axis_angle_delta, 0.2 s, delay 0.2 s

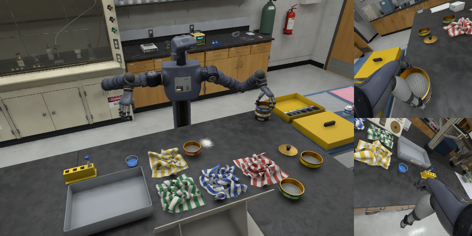R 440 -370 182, 0 0 -100, 96 -27 0, 96, tips 15 -12 123, 21 106 124, 4 106 125, -13 107 122, -28 104 102. L 362 537 103, 20 -25 -95, -81 -58 -1, 96, tips 15 12 123, 21 -105 124, 4 -102 125, -13 -99 122, -28 -97 105. Base. Camera 1709 -149 899, -85 5 -52, 9 99 -5

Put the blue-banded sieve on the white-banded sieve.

right position: 0.0 0.0 0.0
left position: 0.0 0.0 -0.7; gripper: 8.5; thumb: 0.2 -3.9 0.4; index: -0.3 2.2 0.4; middle: 0.1 1.4 0.0; ring: 0.1 0.4 0.1; little: 0.0 0.0 0.0
